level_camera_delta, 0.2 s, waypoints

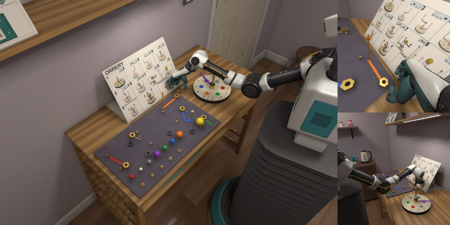R 49 1049 1114, -6 96 -29, -98 0 21, 21, tips 17 22 107, 17 73 107, 6 44 74, -10 40 66, -21 39 60. Base. Camera 1902, 0 75 67, 100 0 0

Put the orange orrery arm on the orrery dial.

R500509491500500500501t500499500i500500500m500500500r500500499l500500500 B500500500
